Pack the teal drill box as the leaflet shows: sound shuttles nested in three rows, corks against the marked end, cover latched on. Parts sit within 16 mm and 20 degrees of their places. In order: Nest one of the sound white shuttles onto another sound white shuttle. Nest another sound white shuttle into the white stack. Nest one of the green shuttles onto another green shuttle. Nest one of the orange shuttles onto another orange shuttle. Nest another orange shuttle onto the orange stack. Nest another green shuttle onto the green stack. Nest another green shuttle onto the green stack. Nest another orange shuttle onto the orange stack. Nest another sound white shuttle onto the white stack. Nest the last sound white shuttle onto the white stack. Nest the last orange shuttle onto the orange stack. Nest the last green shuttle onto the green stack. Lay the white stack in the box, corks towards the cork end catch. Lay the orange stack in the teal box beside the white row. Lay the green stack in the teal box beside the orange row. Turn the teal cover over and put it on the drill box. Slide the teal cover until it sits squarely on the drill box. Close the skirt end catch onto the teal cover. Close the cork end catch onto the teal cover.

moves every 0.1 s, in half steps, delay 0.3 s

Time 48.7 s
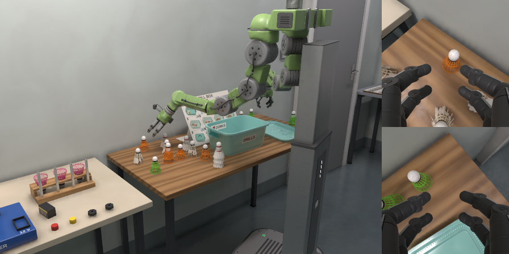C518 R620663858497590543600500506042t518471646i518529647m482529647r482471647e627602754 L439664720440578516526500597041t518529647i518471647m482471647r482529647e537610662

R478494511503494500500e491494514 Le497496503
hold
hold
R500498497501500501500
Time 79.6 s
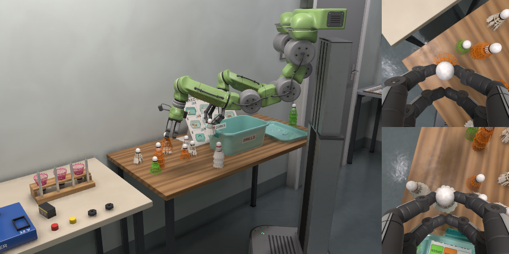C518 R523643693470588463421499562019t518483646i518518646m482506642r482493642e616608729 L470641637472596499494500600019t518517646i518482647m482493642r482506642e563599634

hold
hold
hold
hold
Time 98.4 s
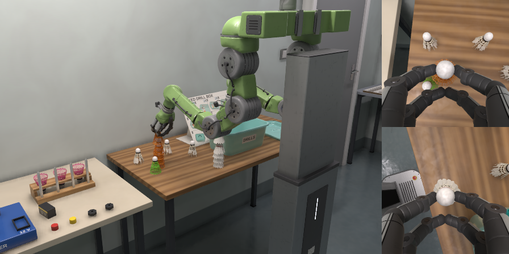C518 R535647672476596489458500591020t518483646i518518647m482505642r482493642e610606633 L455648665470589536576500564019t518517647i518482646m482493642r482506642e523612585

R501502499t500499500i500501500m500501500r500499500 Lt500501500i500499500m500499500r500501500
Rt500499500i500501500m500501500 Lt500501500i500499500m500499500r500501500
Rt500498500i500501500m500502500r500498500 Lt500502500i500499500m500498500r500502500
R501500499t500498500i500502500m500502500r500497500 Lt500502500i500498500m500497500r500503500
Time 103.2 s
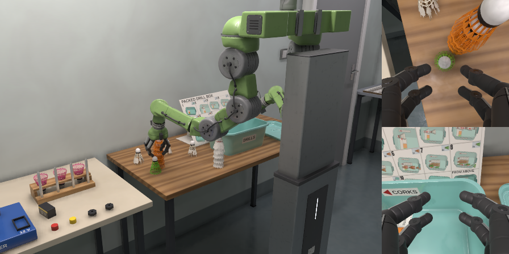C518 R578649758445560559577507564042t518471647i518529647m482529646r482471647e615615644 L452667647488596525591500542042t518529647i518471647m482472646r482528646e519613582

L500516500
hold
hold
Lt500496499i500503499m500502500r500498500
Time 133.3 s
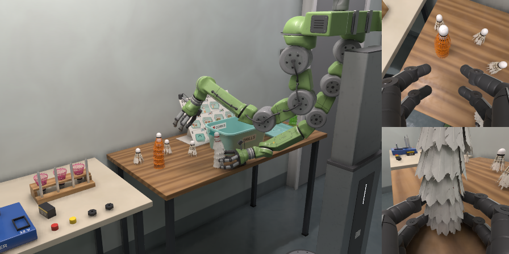C518 R532689669403519484484500599044t518470646i518530646m482532646r482468646e650627664 L483634653455585527551500586042t519529646i518471647m482471646r482529647e576611605

R501448499500498497500
R501426499505496493500
R503416500508496488500
R501408501509496486500
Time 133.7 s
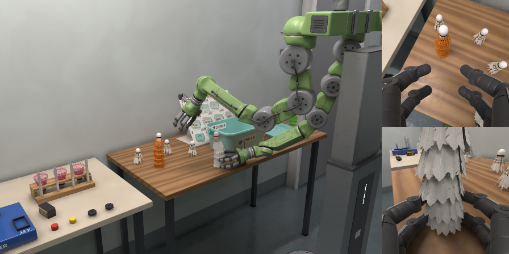C518 R532687669403519484484500599044t518470646i518530646m482532646r482468646e652627663 L483634653455585527551500586042t519529646i518471647m482471646r482529647e576611605

R501402501509496484500
R504398510510496481500
R510398526511496479500
R519408548513496478500
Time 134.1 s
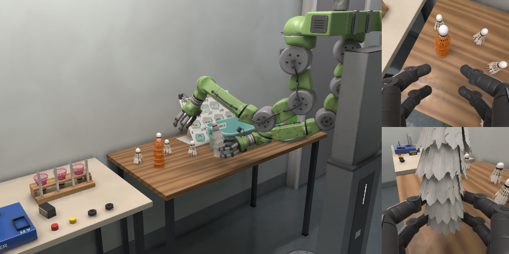C518 R532671669405527482481497598044t518470646i518530646m482532646r482468646e662628661 L483633653455585527551500586042t519529646i518471647m482471646r482529647e576611605

R527430570513496478500
R535452587511496477500
R540472599511494477500
R541488600513494478500
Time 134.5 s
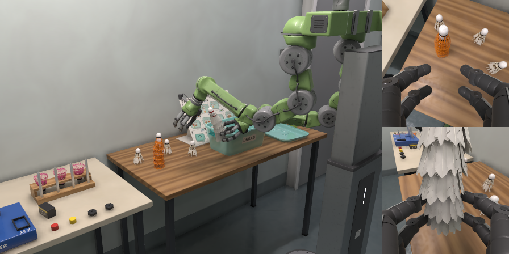C518 R534650674411542483477492597044t518470646i518530646m482532646r482468646e663624661 L483634653455585527551500586042t519529646i518471647m482471646r482529647e576611605

R542496602513494478500
R541498600511494477500
R540498601511494477500
R541498603513494478500
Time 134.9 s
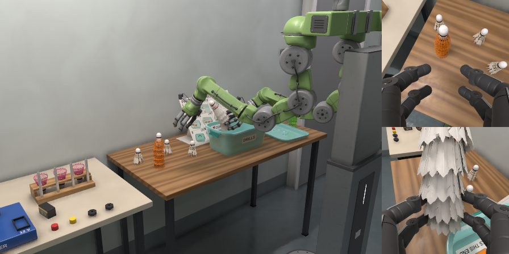C518 R542643694419557484472487595044t518470646i518530646m482532646r482468646e659621666 L483634653455585527551500586042t519529646i518471647m482471646r482529647e576611605

R540498601513494478500
R541498600513494478500
R541496600513494478500
R540496596513496478500
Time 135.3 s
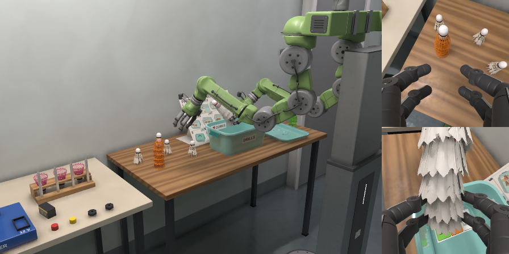C518 R550643715430570487466484593044t518470646i518530646m482532646r482468646e653616675 L483634653455585527551500586042t519529646i518471647m482471646r482529647e576611605

R536496586511496479500
R530498573509496484500
R524496557508498488500
R518498538505498490500
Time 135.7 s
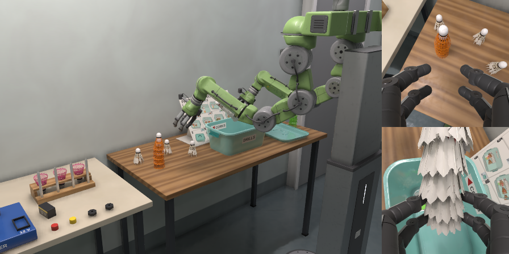C518 R559643737442581490460482590044t518470646i518530646m482532646r482468646e647610687 L483634653455585527551500586042t519529646i518471647m482471646r482529647e576611605

R510498518
R505498503501500499500
hold
hold
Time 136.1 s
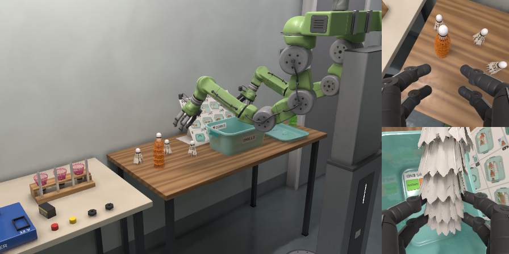C518 R564643749450586493456482588044t518470646i518530646m482532646r482468646e643604695 L483634653455585527551500586042t519529646i518471647m482471646r482529647e576611604

hold
R496520501506504500500
R493542504508506500500
R493562504510508499500
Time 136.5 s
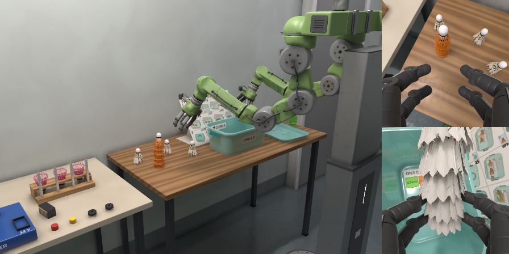C518 R565643750451587494456481588044t518470646i518530646m482532646r482468646e643604695 L484633653455585527551500586042t519529646i518471647m482471646r482529647e576611604

R491570505513508499500
R490578506517508498500
R488582505519508497500
R489582502519508494500
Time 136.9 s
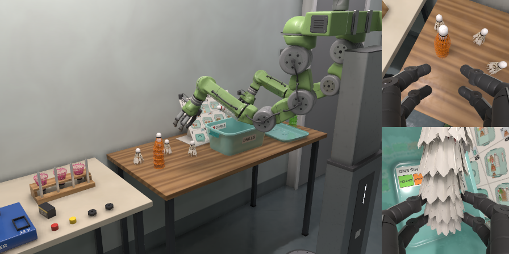C518 R563651751451587499459478588044t518470646i518530646m482532646r482468646e644607693 L483633653455585527551500586042t519529646i518471647m482471646r482529647e576611604

R490580501518506490500
R490572498516504485500
R492560497517502483500
R493544495517500483500
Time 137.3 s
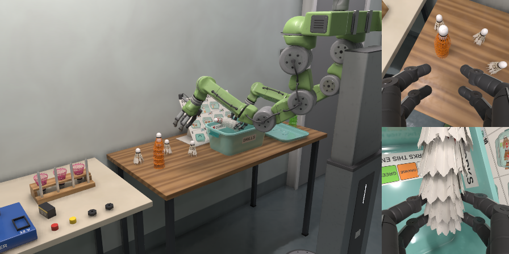C518 R560668753454588512463469587044t518470646i518530646m482532646r482468646e643612690 L483633653455585527551500586042t519529646i518471647m482471646r482529647e576611604

R496532496515500481500
R496518496514500482500
R496510496514500482500
R499506496512500484500
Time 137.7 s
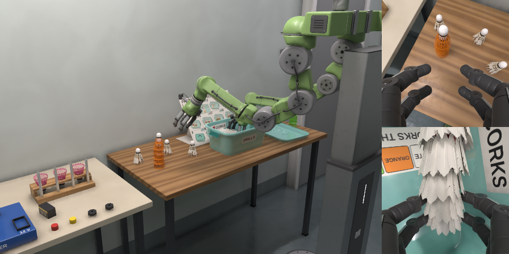C518 R558682753465591522460464584044t518470646i518530646m482532646r482468646e638612689 L483634653455585527551500586042t519529646i518471647m482471646r482529647e576611604

R502506496511500485500
R500506497508500488500
R501506499505500490500t500503499i500497499m500494499r500506499
Rt500501500i500499500m500498500r500502500
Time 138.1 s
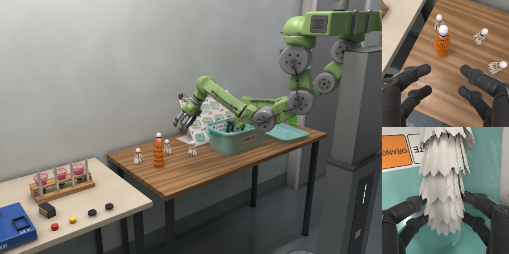C518 R558685753477592531455462581044t518470646i518530646m482532646r482468646e633609688 L483633653455585527551500586042t519529646i518471647m482471646r482529647e576611604

R504502499t500499500i500501500m500501500r500499500
Rt500498500i500501500r500498500
Rt500497500i500502500m500501500r500497500
Rt500497500i500502500m500502500r500497500
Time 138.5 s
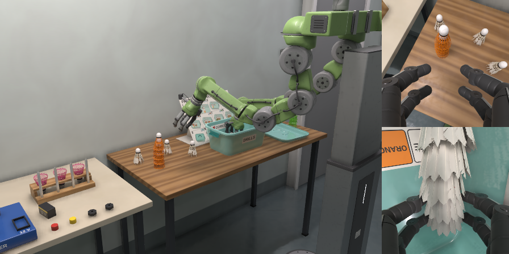C518 R557685752483592535452462579045t518470646i518531646m482533646r482468646e629608688 L483634653455585527551500586042t519529646i518471647m482471646r482529647e576611604

hold
Rm500501500r500500501
R501494499m500499500r500501500
R504484496r500501500
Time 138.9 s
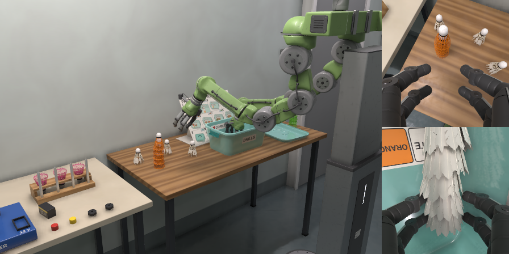C518 R558686752484592535452462579049t518467646i518532646m482534646r482465646e630608688 L483634653455585527551500586042t519529646i518471647m482471646r482529647e576611604

R508470491
R511454482
R511440479499500501500i500501500
R512426481490498506500t500499500i500502500
